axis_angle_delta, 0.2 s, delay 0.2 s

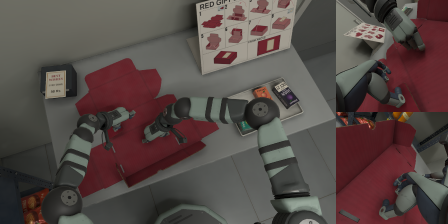R 505 -47 4, -1 -17 -98, 13 98 -17, 27, tips 13 12 91, 13 67 91, 5 37 62, -9 34 55. L 609 39 28, 2 -9 -100, -26 96 -9, 27, tips 14 -12 90, 13 -66 91, 5 -37 63, -9 -34 55. Base. Camera 239 54 1038, 31 -17 -93, -44 -90 2

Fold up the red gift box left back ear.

right position: -0.3 -0.5 -1.4; rotation: -0.94 0.34 -0.01 2.0; gripper: 3.3; thumb: 0.0 0.0 0.0; index: -0.2 1.1 0.5; middle: 0.0 0.0 0.0; ring: 0.0 0.0 0.0
left position: 0.2 -0.4 -0.8; rotation: -0.47 -0.24 0.85 0.1; gripper: 2.7; thumb: -0.1 0.0 0.0; index: 0.0 -0.1 0.0; middle: 0.0 0.0 0.0; ring: 0.0 0.0 0.0
base: 0.0 0.0 0.0
